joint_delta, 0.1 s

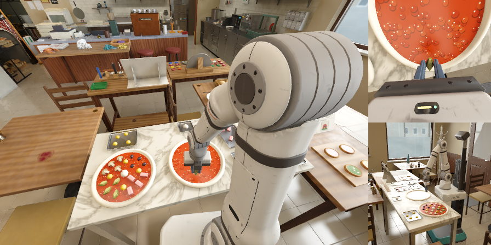R joints -12 7 146 -1 28 17, 338 57 922, -2 -1 -100, -8 -100 1, 21. Torso joints 497. Base. Camera 7 143 1535, 74 -7 -67, -9 -100 0

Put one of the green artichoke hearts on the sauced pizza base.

R503517499506493491499 B500500500
